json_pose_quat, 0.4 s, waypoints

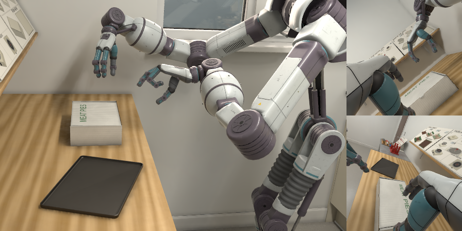R 787 -93 1065, -7 20 -98, 31 94 17, 79, tips 22 8 153, 30 108 155, 5 108 155. L 603 32 1031, 66 12 -75, -75 3 -66, 53, tips 21 -8 153, 21 -108 155, 9 -54 93. Base. Camera 567 1588 1507, -3 -94 -34, -100 1 6
{"right": {"position": [0.787, -0.093, 1.065], "rotation": [0.050, -0.153, -0.982, -0.094], "gripper": 0.079, "thumb": [0.022, 0.008, 0.153], "index": [0.030, 0.108, 0.155], "middle": [0.005, 0.108, 0.155]}, "left": {"position": [0.603, 0.032, 1.031], "rotation": [0.293, -0.666, 0.655, -0.204], "gripper": 0.053, "thumb": [0.021, -0.008, 0.153], "index": [0.021, -0.108, 0.155], "middle": [0.009, -0.054, 0.093]}, "base": [0.000, 0.000, 0.000]}

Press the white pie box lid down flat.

{"done": true}
